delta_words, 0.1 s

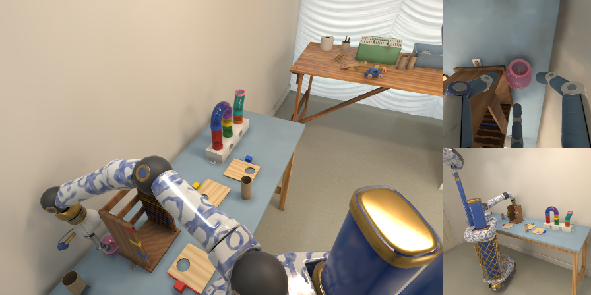R -451 817 496, 19 98 11, -46 -1 89, 73, tips 0 -45 147, 39 22 146, -38 22 146. Base. Camera 903, -3 65 76, 100 5 0

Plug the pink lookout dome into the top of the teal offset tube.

R down 25 tipaway 0 close 1t500500500i500500500m500500500 B500500500
